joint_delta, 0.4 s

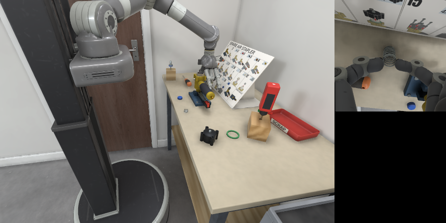R joints -57 74 -56 87 50 69 52, 632 222 865, 0 0 -100, 0 -100 0, 19, tips 0 -24 158, 30 116 164, 0 19 160, -30 116 164. Torso joints 860. Base. Camera 121 -681 1295, 22 81 -54, 96 -27 -1

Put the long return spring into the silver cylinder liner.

R498492497504492505500485t500503499i500491506m500496499r500488508 B500500500
